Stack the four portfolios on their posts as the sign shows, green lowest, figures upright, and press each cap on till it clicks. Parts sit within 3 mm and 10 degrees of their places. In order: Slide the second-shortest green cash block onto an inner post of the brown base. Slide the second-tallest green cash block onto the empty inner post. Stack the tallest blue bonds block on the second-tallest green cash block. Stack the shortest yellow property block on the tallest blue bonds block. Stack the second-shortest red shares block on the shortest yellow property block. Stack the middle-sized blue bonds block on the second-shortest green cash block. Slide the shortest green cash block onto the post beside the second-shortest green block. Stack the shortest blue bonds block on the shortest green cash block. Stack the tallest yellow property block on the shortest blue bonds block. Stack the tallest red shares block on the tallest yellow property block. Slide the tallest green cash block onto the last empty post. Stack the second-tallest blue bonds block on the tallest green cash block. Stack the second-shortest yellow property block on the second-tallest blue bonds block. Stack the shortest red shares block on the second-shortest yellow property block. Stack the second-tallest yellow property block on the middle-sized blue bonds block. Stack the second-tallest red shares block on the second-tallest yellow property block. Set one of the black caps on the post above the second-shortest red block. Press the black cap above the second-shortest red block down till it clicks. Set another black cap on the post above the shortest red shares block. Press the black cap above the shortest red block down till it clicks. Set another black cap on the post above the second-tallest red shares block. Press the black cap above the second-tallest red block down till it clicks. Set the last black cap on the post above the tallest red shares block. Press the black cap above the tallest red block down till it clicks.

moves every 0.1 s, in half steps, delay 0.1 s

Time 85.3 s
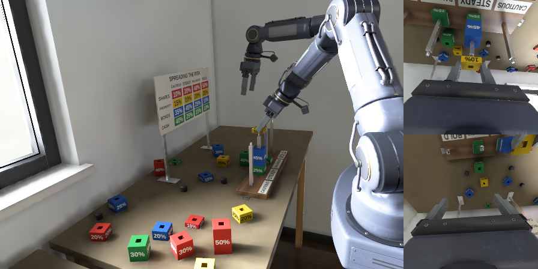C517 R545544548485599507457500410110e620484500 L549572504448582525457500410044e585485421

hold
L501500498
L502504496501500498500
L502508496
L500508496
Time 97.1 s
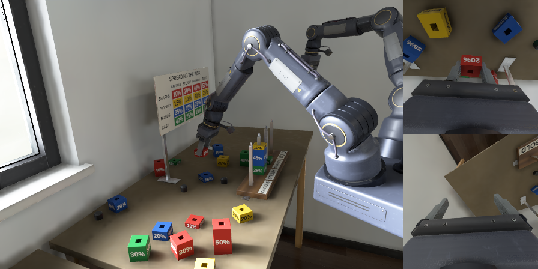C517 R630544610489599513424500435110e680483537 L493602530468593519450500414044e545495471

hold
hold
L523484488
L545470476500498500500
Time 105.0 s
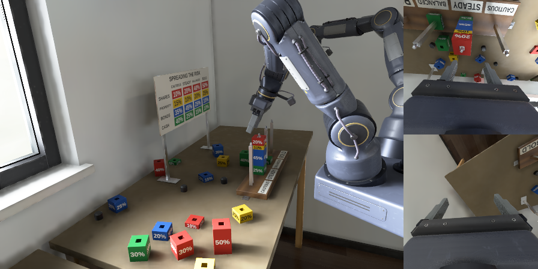C517 R631544611489599513424500435110e680483537 L539570500465592518454500411063e543482422

L397508461502506505500
L399520462502504505500
L401528461502504505500
L400530460504506506500e483518475
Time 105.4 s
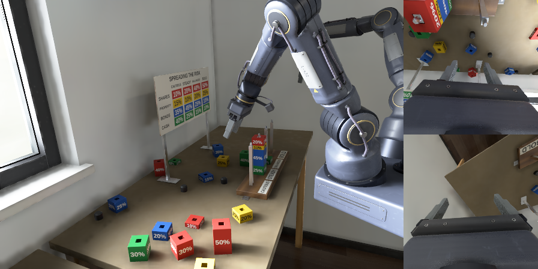C517 R631544611489599513424500435110e680484537 L515574490462590521450500413063e549480412

L400530458e473526473
L404528460503504503500e467530475
L401528461502506505500e463536475
L401530461504506506500e459542473
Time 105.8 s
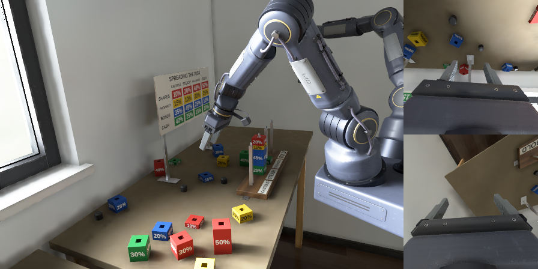C517 R631544611489599513424500435110e680484537 L496579483461589525447500415063e544485407

L403530461504504506500e459548473
L401530461502504505500
L403528463503504503500
L403528463505504504500
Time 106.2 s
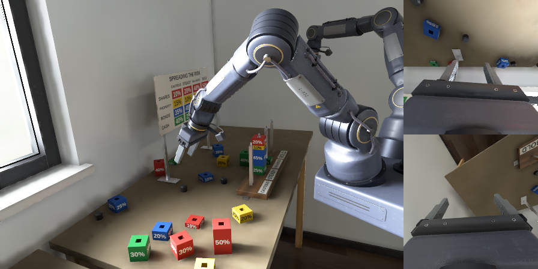C517 R631544611489599513424500435110e680484537 L475586474459587528444500417063e536494401

L403528461504504506500e460568471
L403528461502506505500e460578471
L403528461502506505500e463580479
L403528463504504506500e464582486
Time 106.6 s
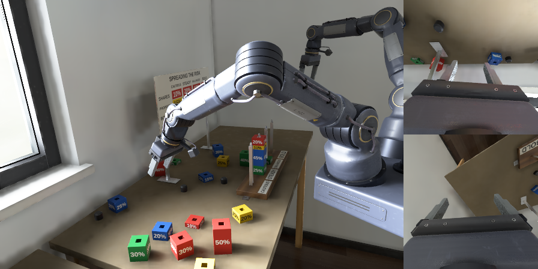C517 R631544611489599513424500435110e680483537 L454593466458585532441500420063e528509395

L404528464504504506500
L405528462502504505500
L414526466503504503500
L428518475503504503500
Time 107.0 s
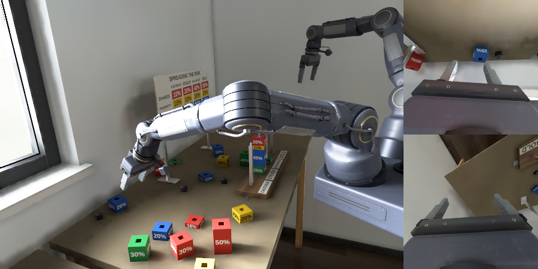C517 R630544611489599513424500435110e680484537 L433599458456583535438500421063e520527393

L455510482
L485500495501502503500
L500496500
L503498499
